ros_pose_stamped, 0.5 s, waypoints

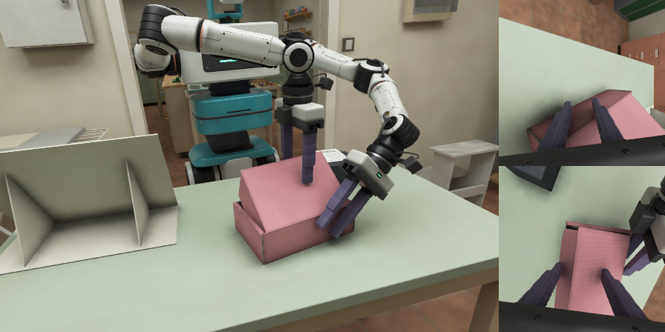R 488 35 945, -3 0 -100, 99 11 -3, 76. L 601 56 849, 8 -70 -71, 7 -71 70, 40. Base. Camera 1078 -257 1230, -89 26 -38, 31 95 -7
right_pose: {position: {x: 0.4879, y: 0.0353, z: 0.9448}, orientation: {x: -0.669, y: -0.743, z: 0.013, w: 0.011}}
right_gripper: {position: 0.0757}
left_pose: {position: {x: 0.6009, y: 0.0564, z: 0.8494}, orientation: {x: 0.923, y: 0.050, z: 0.022, w: 0.380}}
left_gripper: {position: 0.0399}
base: {forward: 0.0000, left: 0.0000, turn_left: 0.000}

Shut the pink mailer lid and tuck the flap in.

right_pose: {position: {x: 0.4888, y: 0.0352, z: 0.9134}, orientation: {x: -0.668, y: -0.741, z: -0.045, w: -0.043}}
right_gripper: {position: 0.0749}
left_pose: {position: {x: 0.5991, y: 0.0560, z: 0.8483}, orientation: {x: 0.923, y: 0.050, z: 0.019, w: 0.381}}
left_gripper: {position: 0.0401}
